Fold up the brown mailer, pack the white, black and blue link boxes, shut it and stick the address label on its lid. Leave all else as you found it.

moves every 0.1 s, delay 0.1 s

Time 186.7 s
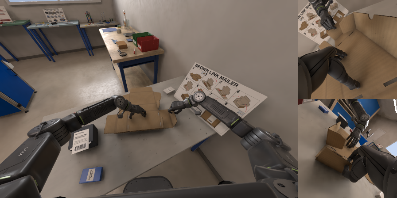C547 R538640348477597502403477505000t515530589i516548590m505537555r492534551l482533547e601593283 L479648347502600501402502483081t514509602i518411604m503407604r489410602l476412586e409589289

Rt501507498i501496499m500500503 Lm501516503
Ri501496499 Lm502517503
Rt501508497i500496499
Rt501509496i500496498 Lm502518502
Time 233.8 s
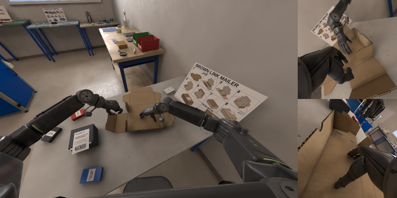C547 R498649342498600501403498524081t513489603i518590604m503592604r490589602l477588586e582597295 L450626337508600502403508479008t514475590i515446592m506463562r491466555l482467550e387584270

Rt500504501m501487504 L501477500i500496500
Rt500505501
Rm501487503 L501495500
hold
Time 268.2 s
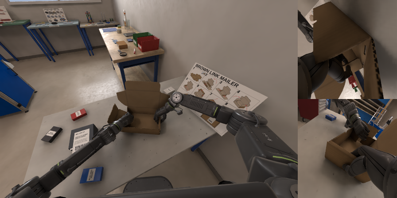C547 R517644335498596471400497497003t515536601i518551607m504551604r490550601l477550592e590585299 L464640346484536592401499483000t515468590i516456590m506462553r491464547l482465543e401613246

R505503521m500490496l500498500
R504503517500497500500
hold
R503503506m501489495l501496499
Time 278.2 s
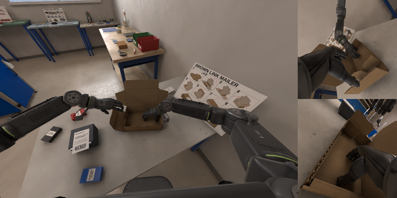C547 R502648340499600501401499511065t512501604i518578605m503578605r489579603l477579590e586586301 L449615334525594523404527495079t513506605i518415605m503414605r490414602l477415587e378573262

Rt503498500 L475498496494503490500t500495501i500502501m500502500r500505500l500503502
L476500496494503490500t500499500i500502500r500501500l500502501
L476503497494503490500t500497500i500504500m500505500r500504500l500504502
Rm498513501 L476505498494502490500m500505500r500504500
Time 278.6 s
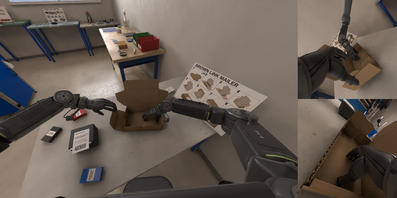C547 R502648340499600501401499511065t513501604i518578605m503578605r489579603l477579590e586586301 L442614332535592517407536496075t513503605i518417606m503415605r490418602l477418589e377574259

Rt503497501m498514501 L476508499494502490500t500498500i500503500m500505500l500503501
L477510499494502490500t500497500i500504500m500505500r500504500l500503501
L479513500493503490500m500505500r500504500l500504501
L482515500493503491500i500503500m500505500r500504500e507509509
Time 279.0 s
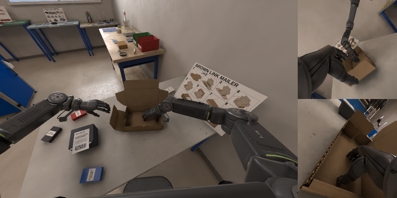C547 R502648340499600501401499511065t513501605i518578605m503578605r489579603l477579590e586586301 L434616331548587509413548496066t513500605i517423606m504421605r490422602l477423591e378576258

Rt502497499m499508500 L488525501495503493500t500498500i500504500m500505500r500504500e510513511
Rt500503500i500497500m500500501 L497541500497502496500e513518511
Rt500509501i500494501m500497500 L503546500t500498500e513520509
Rt500512501i500494501m500496501 L504533500
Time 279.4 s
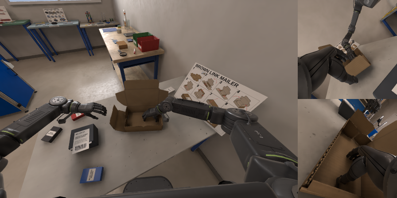C547 R502648340499600501401499511066t513499605i518578605m503579605r489579603l477579590e586586301 L429623330556583502417556495058t513497605i517427606m504427605r490427602l477426591e381581261

Rt500510501i500496501m500498501 Lt500498500
Rt500511500m500497500
Rt500512500i500495500
Rt500513500 Lt500501500
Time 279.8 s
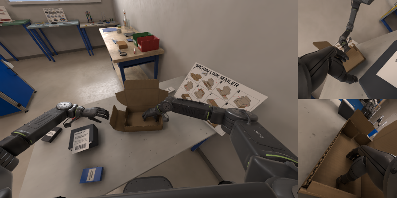C547 R502648339499600500401499512065t513500605i518577606m503578605r489579603l477579590e586586301 L430631330556583501417556495055t513495605i517428606m504427605r490427602l477426591e384584263

Rt500511501m500497501 Lt500496500i500503500m500502500
Rt500509501i500496501m500498501 Lt499498500i500500499m499500500
Rt500507501i500498501m500499501 Lt500498500i500501500m500501500
Rt500505501 L501500501t500501499i500498500m500499500
Rt500504500i500499500 Lt500500499
Rt500505501i500498500
Rt500509500i500497500m500498500
Rt500507501
Rt500506500i500498500
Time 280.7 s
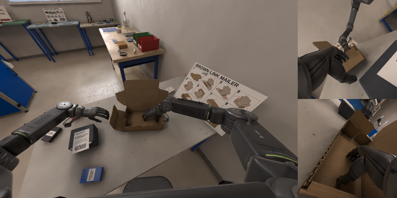C547 R502648339500600500401500512065t512500605i518577605m503578604r489579603l477579590e586586301 L430631331556583501417556495053t513493604i517428605m503428605r490427602l477426591e384584263

Rt500504500i500499500m500499501 L503501500500500499500
Rt500503500m500500501 L514507501500500497500
L527513502500500495500
Ri500500501 L538518503500500494500
Rt500502500 L543518502500499495500
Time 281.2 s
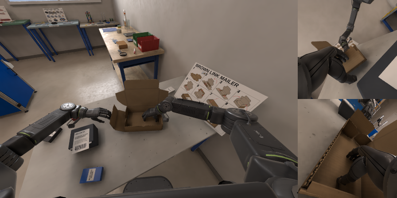C547 R502648339499600500401499512066t512499604i518577605m503578604r489579603l477579590e586586301 L436634331559581501419559495053t513493604i517428605m503428605r490427602l477426591e385586264

L544515502
L541509502
L534499501502499497500e506506503
L527492501503498495500
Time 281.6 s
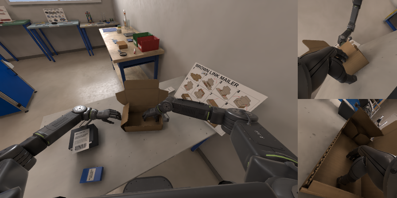C547 R502648340499600500401499512066t512500604i517577606m503578605r489579603l477579590e586586301 L449637332563578502422563495057t513493604i517420605m503428605r490427602l477426591e390592266

L521488500506496493500i500510501
L518487499508493492500i501506500e500512484
Ri500501500 L519489499510492493500e501516479
L520491499510491496500i500493500e503518479
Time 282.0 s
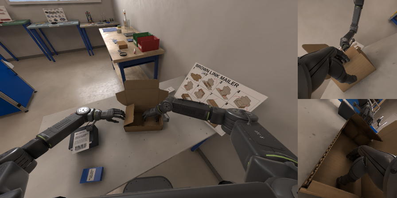C547 R502648339499600500401499512066t512499604i518577606m503578605r489579603l477579590e586586301 L455634332567573508427568495048t513493604i517436605m503430605r490427602l477426591e390593264

L521494500507493498500i500487502
L521497500504495500500i500486501m500501500
L516499501502498504500t500503500i500489500m500498500r500497500l501500500
L511500500501499510500t500500501i500494500m500501500r500501500l500501500
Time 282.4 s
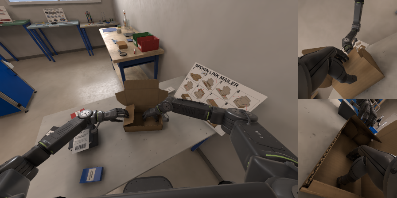C547 R501648339499600500401499512066t512500604i517578606m503579605r489579603l477579590e586586301 L462632332569570520429571495053t513493604i518427605m503428605r490427602l477426591e391598259

L508502500499500518500t500499500i500498500
L507504500498500524500t500495500i500503500m500503500l500503500
L506506501496502527500i500505500m500503500r500504500
L505507501493503527500t500495500i500505500m500505500r500505500l500504500
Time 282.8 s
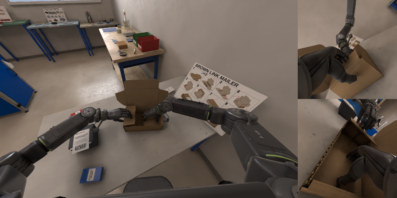C547 R502648340499600500401499512066t512500604i518578606m503579605r489579603l477579590e586586301 L465633332556580520419558495054t513493604i518424605m503428605r490428602l477427592e389594261

L503507502490504525500i500505500m500501500l500503500
L502507502488504523500t500496500i500505500m500499500r500505500l500504500e506479530
L501508502487504520500t500497500i500505500e510483529
L501508502487503517500t500496500i500501500r500504500l500504500
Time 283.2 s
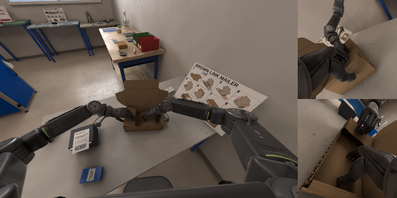C547 R501648339499600500401499512066t512500604i518578606m503579605r489579603l477579590e586586301 L465636332529595508405529494045t513487604i518430605m503430605r490434602l477432592e389587270

L501509501487502512500t500499500i500501500m500501500r500501500l500501500
L501510501488502508500t500495500i500502500m500502500r500501500
L500511501488502504500t500494499i500504500m500504500l500501500
L499512501489502502500i500504500
